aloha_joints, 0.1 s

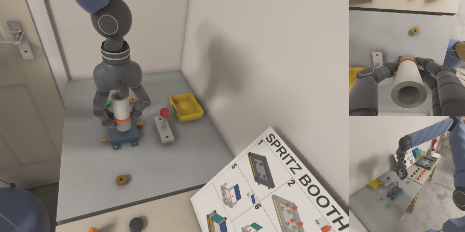R joints 9 128 -11 125 -67 30 -15, 469 -602 165, 0 0 -100, -76 65 0, 33, tips 0 -28 176, 15 28 178, -15 26 178. Torso joints 513. Base. Camera 168 -924 578, 65 35 -68, 54 -84 8
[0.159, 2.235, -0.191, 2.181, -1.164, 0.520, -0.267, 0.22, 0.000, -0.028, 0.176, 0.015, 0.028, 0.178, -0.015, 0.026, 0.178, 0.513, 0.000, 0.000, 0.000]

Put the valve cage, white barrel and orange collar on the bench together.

[0.182, 2.187, -0.285, 2.202, -1.145, 0.432, -0.288, 0.12, 0.000, -0.006, 0.167, 0.015, 0.009, 0.172, -0.015, 0.008, 0.172, 0.512, 0.000, 0.000, 0.000]
